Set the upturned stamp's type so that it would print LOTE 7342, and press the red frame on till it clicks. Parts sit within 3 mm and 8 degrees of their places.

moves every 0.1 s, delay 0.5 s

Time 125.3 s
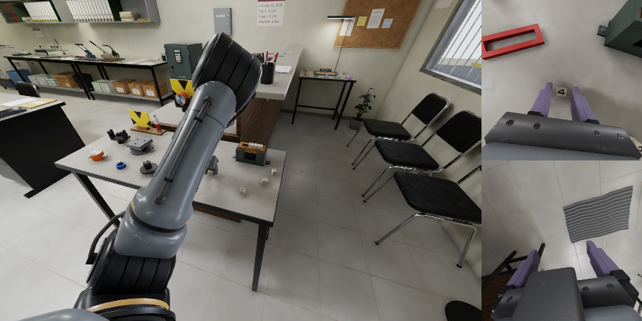C538 R569676254499600501460501408094e563579185 L466632399510587548598500479038e493517327 E577537

L500498500
L500486500
L500472500500502500500
L502459500500511500500
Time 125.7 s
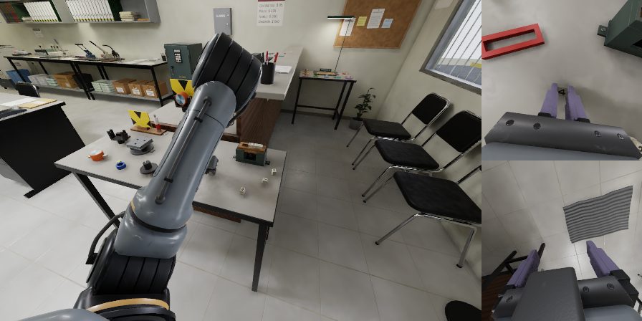C538 R569676254499600501460501408094e563579185 L466632399510587548598500479019e493517327 E577537

L503451500499521500500e480477481
L506453502499527500500e473480488
L510461506500531500500e479491500
L519473512500533500500e487503515
L527484518500533500500
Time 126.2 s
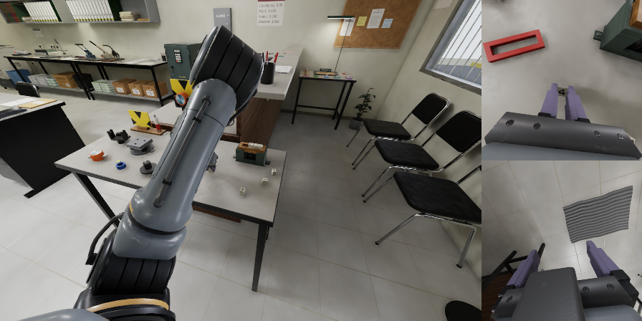C538 R569676254499600501460501408094e563579185 L466626399511587548598500478019e493515323 E577537

L533493524500532499500
L536498527500532499500
L537500528501532499500
L537500528501532499500
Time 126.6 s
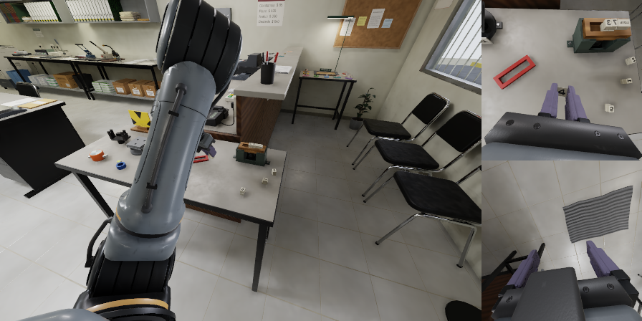C538 R569676254499600501460501408094e564580185 L469606400528588539582500442019e484507318 E577537

L537500527500532500500
L535500526500531500500e462542541
L530500523500526499500e461548538
L524499520501521499500e471553533
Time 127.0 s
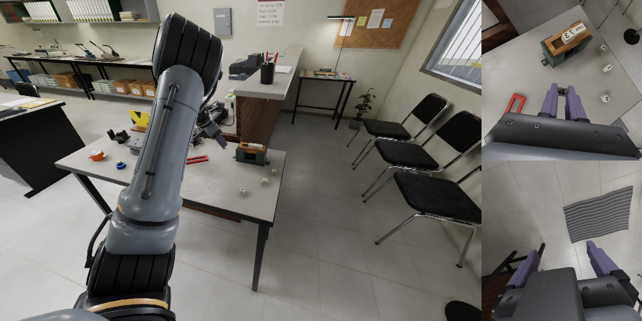C538 R569676254499600501460501408094e563580185 L483602410543588520543500410019e477513331 E577537

L516503515501515499500e484545522
L509506510501509499500e493530513
L505508505e501516506
L502508502500501500500e502506502
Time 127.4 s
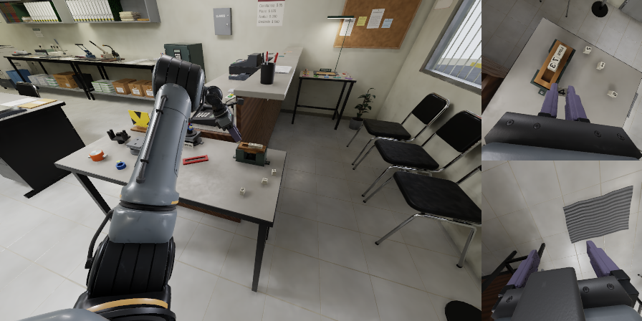C538 R569676254499600501460501408094e563580185 L499602422548588496494499400019e463528349 E577537

L500506500e500502501
L500504500
hold
L500501500
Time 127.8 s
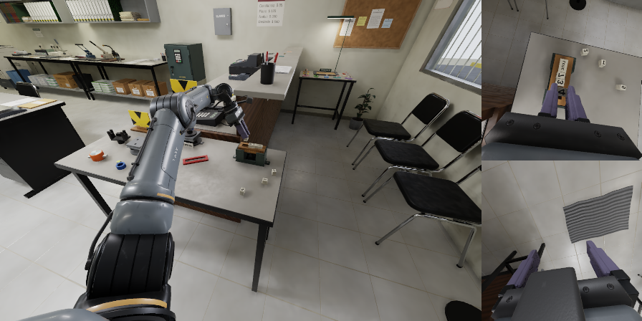C538 R569676254499600501460501408094e563580185 L507603428547587485470500405019e455548359 E577537

L500501500
L500501500
hold
hold
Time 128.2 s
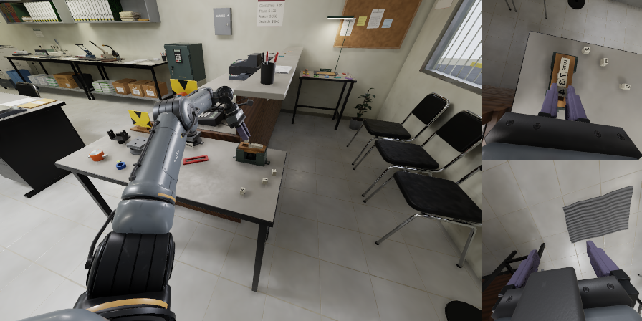C538 R569676254499600501460501408094e563580185 L507606429547587485469500405019e455550360 E577537

L500505499
L500509499
L500509499
L500507500
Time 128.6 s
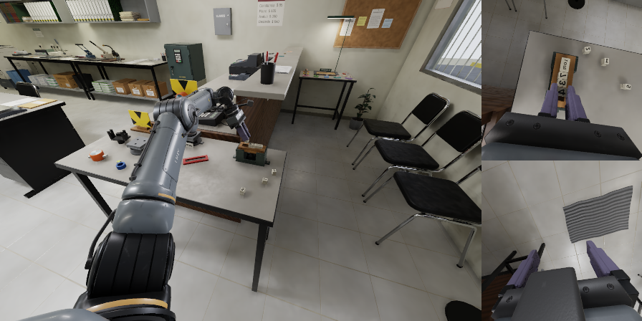C538 R569676254499600501460501408094e563580185 L507607429547587485469500405019e456550360 E577537

L500506500
L500505500
L501505500
L501505500
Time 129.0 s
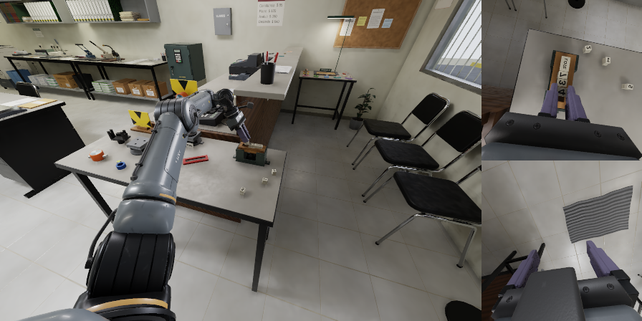C538 R569676254499600501460501408094e563580185 L507609428546587485469500405019e456550360 E577537

L502506499
L503505499
hold
hold
